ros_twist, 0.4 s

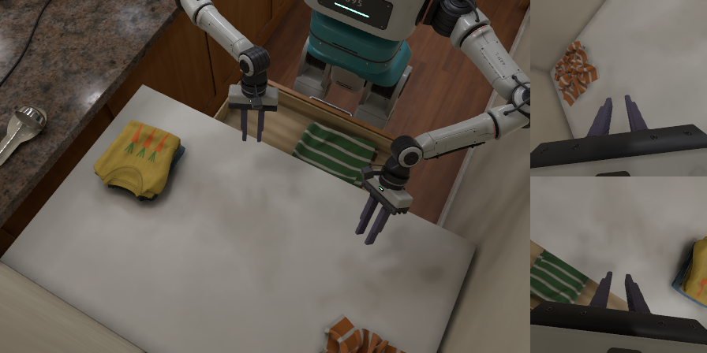R 497 -112 932, 24 8 -97, 44 -90 4, 30. L 605 296 919, 59 2 -81, -47 -80 -36, 30. Base. Camera 1093 274 2121, -38 -22 -90, -49 87 0

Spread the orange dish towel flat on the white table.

right_twist: {linear: {x: 0.011, y: -0.012, z: -0.002}, angular: {x: 0.06, y: -0.07, z: 0.07}}
right_gripper: {position: 0.030}
left_twist: {linear: {x: 0.094, y: 0.041, z: -0.037}, angular: {x: -0.25, y: -0.25, z: 0.49}}
left_gripper: {position: 0.030}
cmd_vel: {linear: {x: 0.000, y: 0.000}, angular: {z: 0.000}}
